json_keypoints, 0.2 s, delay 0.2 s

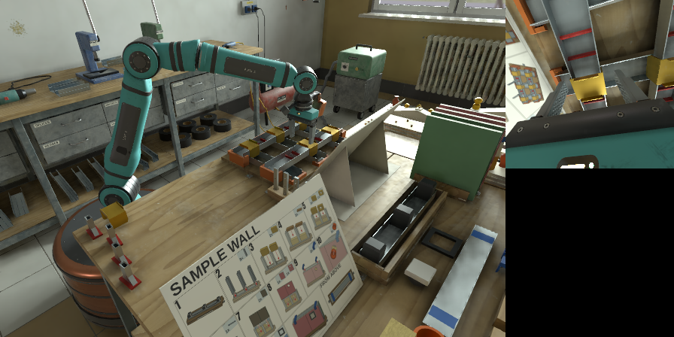R 762 324 108, 0 1 -100, -94 35 0, 81. Base. Camera 1058 -745 664, -36 76 -53, 91 41 -4
{"arm": {"points": [762.2, 323.4, 228.0, 809.5, 306.8, 107.9, 714.6, 341.7, 108.2]}, "base": [0.0, 0.0, 0.000]}

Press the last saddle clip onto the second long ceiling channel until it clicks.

{"arm": {"points": [688.9, 228.4, 235.2, 736.0, 211.7, 115.0, 641.2, 246.6, 115.4]}}
